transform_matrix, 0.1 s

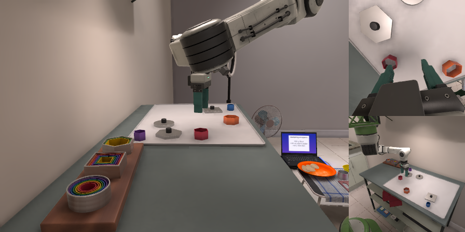R 613 -41 100, 0 0 -100, -9 -100 0, 67. Base. Camera 446 818 289, 29 -92 -25, -96 -29 -3
matrix: 0.996 -0.090 -0.001 0.613 -0.090 -0.996 0.002 -0.041 -0.001 -0.002 -1.000 0.100; gripper: 0.067
base: 0.000 0.000 0.000

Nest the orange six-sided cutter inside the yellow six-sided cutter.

matrix: 0.998 -0.064 -0.001 0.581 -0.064 -0.998 0.002 -0.088 -0.001 -0.002 -1.000 0.099
